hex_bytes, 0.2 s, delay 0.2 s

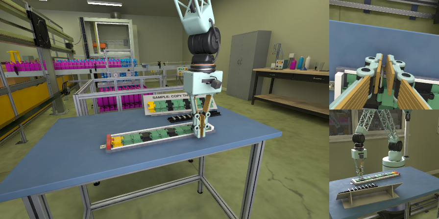R 137 283 575, 0 100 0, -95 0 -31, 9. Camera 324, -1 31 95, 100 3 0

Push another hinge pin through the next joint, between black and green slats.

739807805800800800FF5
